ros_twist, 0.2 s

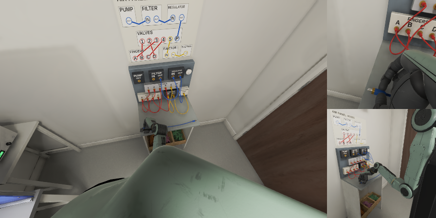R 374 -397 827, 40 21 -89, 48 -87 1, 0, tips 23 42 128, 26 66 130, 8 52 83, -13 49 74. Base. Head -65 52. Camera 61 -69 1625, 26 -56 -79, -91 -42 0

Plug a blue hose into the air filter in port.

twist: {linear: {x: 0.001, y: 0.001, z: 0.048}, angular: {x: 0.00, y: 0.00, z: 0.00}}
gripper: {position: 0.000}
thumb: {thumb_x: -0.001, thumb_y: -0.005, thumb_z: 0.004}
index: {index_x: -0.002, index_y: 0.005, index_z: 0.004}
middle: {middle_x: 0.000, middle_y: 0.001, middle_z: -0.014}
ring: {ring_x: 0.000, ring_y: 0.005, ring_z: -0.014}
cmd_vel: {linear: {x: 0.000, y: 0.000}, angular: {z: 0.00}}
head: {pan: 0.00, tilt: 0.00}
